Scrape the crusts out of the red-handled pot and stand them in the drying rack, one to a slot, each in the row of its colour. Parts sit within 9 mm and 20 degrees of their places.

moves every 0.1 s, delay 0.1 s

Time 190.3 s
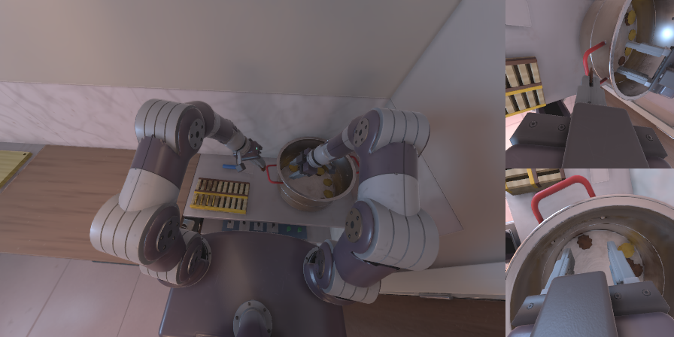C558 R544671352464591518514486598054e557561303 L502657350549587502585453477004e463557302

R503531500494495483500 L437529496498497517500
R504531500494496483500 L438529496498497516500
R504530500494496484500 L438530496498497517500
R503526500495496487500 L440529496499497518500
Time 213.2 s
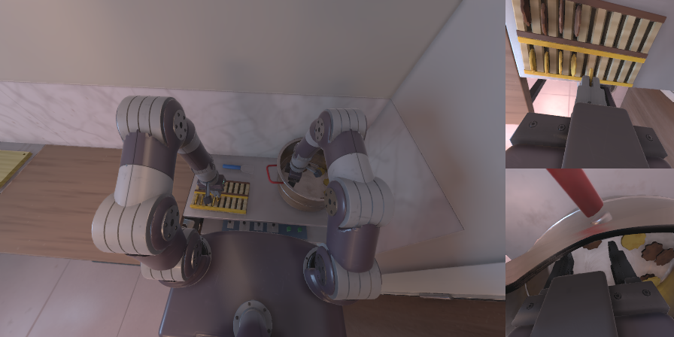C558 R547694352499600500529500596057e547575319 L461680328502600499599498488004e458557307

hold
hold
hold
L500500500
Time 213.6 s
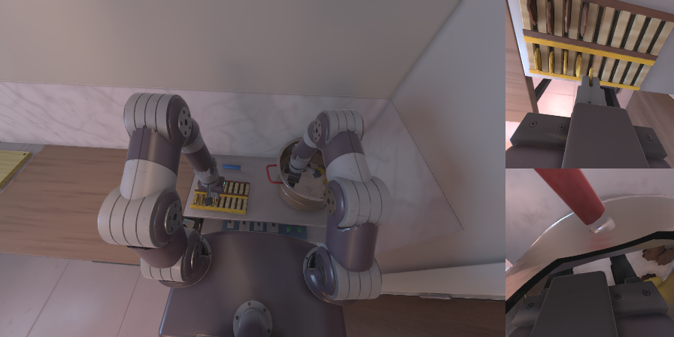C558 R547695352500600500530500595057e547575320 L460681328500600500599500488004e458557307

hold
hold
hold
R499506498 L500508499
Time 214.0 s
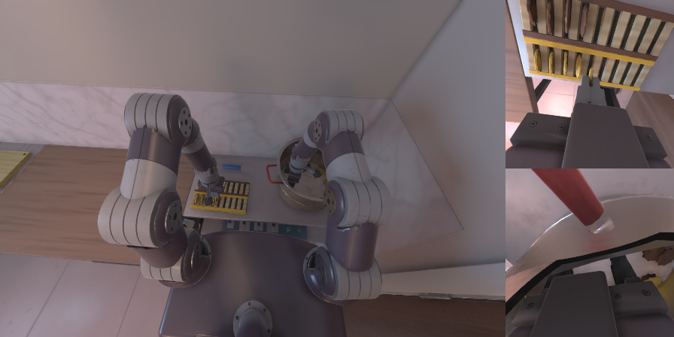C558 R547695352500600500530500595057e547575319 L460681328500600500599500488004e458557307

R498513499 L500517500
R498517500 L500520500
R499516500 L500519500
R500514499 L500518499
